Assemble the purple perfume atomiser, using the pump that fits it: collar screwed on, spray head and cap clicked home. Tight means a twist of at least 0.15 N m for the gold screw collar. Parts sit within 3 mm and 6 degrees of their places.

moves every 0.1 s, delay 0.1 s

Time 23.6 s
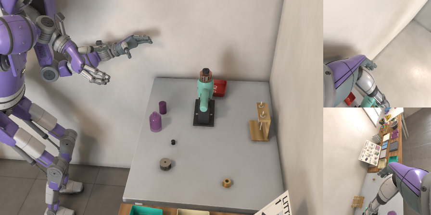C540 R443659500589536526509542410096t515488623i521606624m504606625r487607622e345618463 L459706604557489419429543444096t515512623i521394624m504394625r487393622e344743619

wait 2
R500497500 L500497500
R499490500e499492499 L500489500e501491501
R498481500500500499500e498483500 L500480500500500499500e501482500
R499474500e497477501 L500474500e501477501
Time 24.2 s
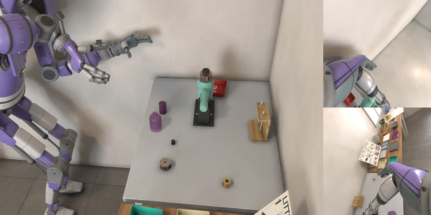C540 R443656501589536526509542410096t515488623i521606624m504606625r487607622e345617463 L459704604557489419429543444096t515512623i521394624m504394625r487393622e344742619

R499471500e496475502 L500471500500500499500e501477504
R499474500500500499500e496475503 L500474500e501477502
R499477500e497475503 L500477500e500477499
R500481500e499476503 L500481500e499477497
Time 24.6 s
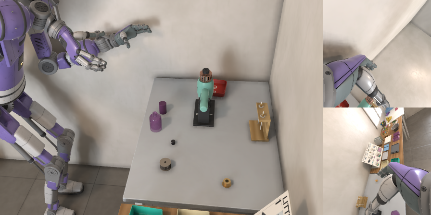C540 R442644501590535526510542410096t515488623i521606624m504606625r487607622e343606463 L459691604557488419430545444096t515512623i521394624m504394625r487393622e345731620

R500480500e498474504 L500480500e499476497
R500481500e499473504 L500481500e499475496
R501485500500500501500e501474505 L500486500e498475495
R502491500e503475505 L500492500500500501500e497475492
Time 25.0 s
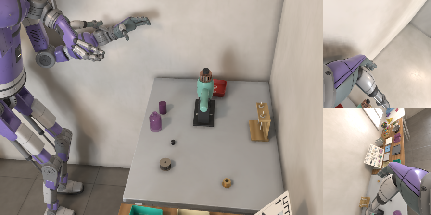C540 R442635501590535526510542410096t515488623i521606624m504606625r487607622e342594465 L459682604557487419430545444096t515512623i521394624m504394625r487393622e345721619

R503501500500500502500 L500501500500500502500e497485494
R502505500 L500505500e498496498
Le499502501
L500496500
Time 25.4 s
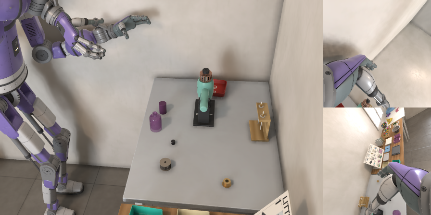C540 R443635501589537526509543410096t515488623i521606624m504606625r487607622e344587467 L459682604558489419429543444096t515512623i521394624m504394625r487393622e344714616

L500497500500500500500
hold
Le499501507
Le498501515
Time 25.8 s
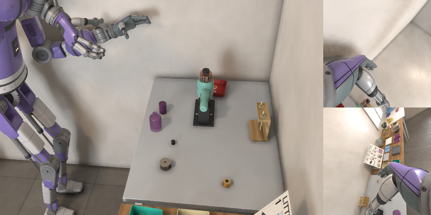C540 R443634501589536526509542410096t515488623i521606624m504606625r487607622e343588466 L459681604558489419429543444096t515512623i521394624m504394625r487393622e344714617

Le498501518
hold
hold
hold
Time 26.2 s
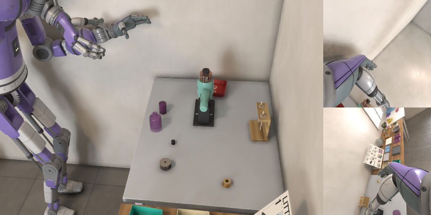C540 R443634501589536526509542410096t515488623i521606624m504606625r487607622e343588466 L459681604558489419429543444096t515512623i521394624m504394625r487393622e343715622

B501500499
B506499497
B515497494
L502501499 B524495491
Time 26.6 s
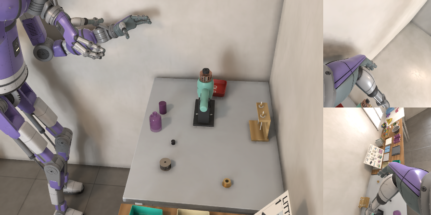C540 R443633500590536526509542410096t515488623i521606624m504606625r487607622e344588466 L460681603557488419429543444096t515512623i521394624m504394625r487393622e344715622

B532493488
B540492485
B546491482
B552489479
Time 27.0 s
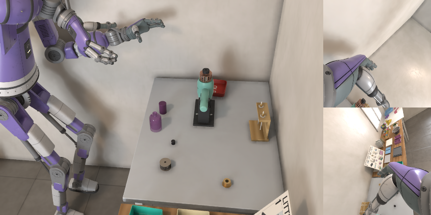C540 R456634490591536522505542410096t515488623i521606624m504606625r487607622e353588462 L477681593554489416427543447096t515512623i521394624m504394625r487393622e359715617

B558488477
B561487476
B564486475
R499499500 B567485473
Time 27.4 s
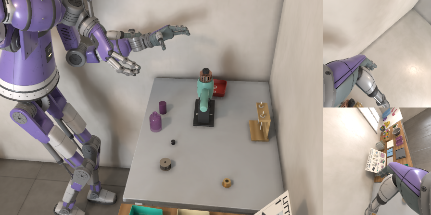C540 R475634474592536516499542409096t515488623i521606624m504606625r487607622e370588453 L503681574548489413423543452096t515512623i521394624m504394625r487393622e386715608

B566486473
B566486473
B565486474
B563487475
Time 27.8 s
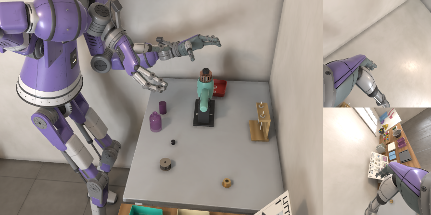C540 R495634453593536508491542410096t515488623i521606624m504606625r487607622e388588441 L532681551540489409420543459096t515512623i521394624m504394625r487393622e418715593

B560487477
B554488479
B547490481
B541492483
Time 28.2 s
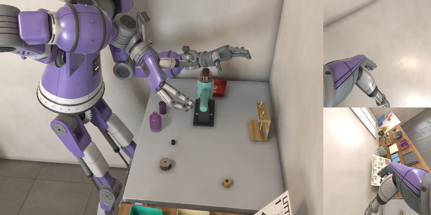C540 R510634435593537502485543411096t515488623i521606624m504606625r487607622e405588428 L553682531534489407417543464096t515512623i521394624m504394625r487393622e445715579

B535493486
B526495490
B518497493
B509498496
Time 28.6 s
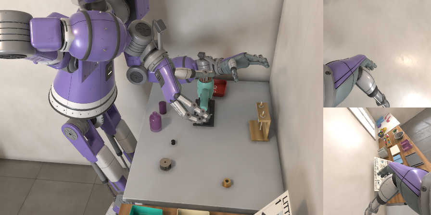C540 R520634422593537498481543411096t515488623i521606624m504606625r487607622e414588421 L567682516530489405415543468096t515512623i521394624m504394625r487393622e461715569

hold
hold
hold
hold
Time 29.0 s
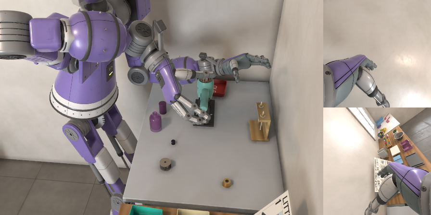C540 R520634421593536497481542411096t515488623i521606624m504606625r487607622e415588420 L567681515530488405415543468096t515512623i521394624m504394625r487393622e463715568

hold
hold
Ri501500500r500492501
Ri502500500m501500500r500462496
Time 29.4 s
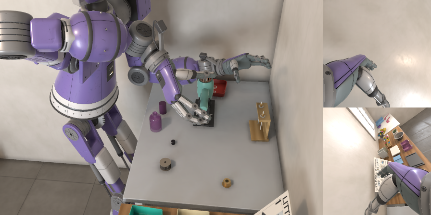C540 R520634421593536497481542411096t515488623i521606624m504606625r487606622e415588420 L567681515530489405415543468096t515512623i521394624m504394625r487393622e463715568

Rm502500500r502437471
Ri502500500m502500500r502447450
Rr503474454
Rr501496474
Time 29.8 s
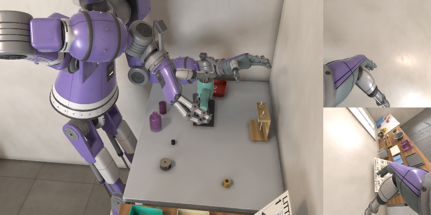C540 R520634421593536497481542411096t515488623i524605624m506606625r489540583e415588420 L567681515530489405415543468096t515512623i521394624m504394625r487393622e463715568

hold
Rr500501496
R498504500504501501500t500501500m500499500
R493511501510503502500
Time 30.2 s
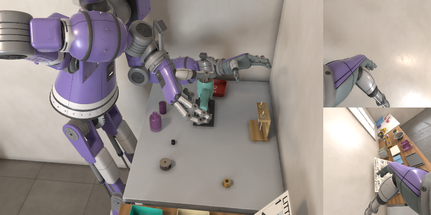C540 R520634421593537497481543412096t515488623i524605624m506606625r490540567e415588420 L567681515530489405415543468096t515512623i521394624m504394625r487393622e463715568

R489519501517506503500
R485525501523508504500
R484527501525508505500
R484527502526508505500
